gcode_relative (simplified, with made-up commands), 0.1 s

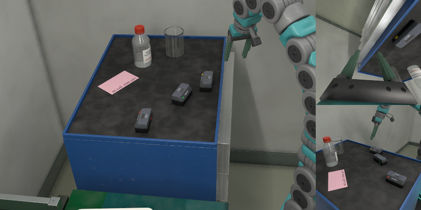R 425 -182 916, 26 -19 -95, 67 74 4, 54. Camera -107 965 1686, 48 -63 -61, -82 -56 -7

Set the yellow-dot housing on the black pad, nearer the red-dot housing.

G91 G1 X6.6 Y19.9 Z1.6 A-0.7 B-0.7 C-3.7 S54.0
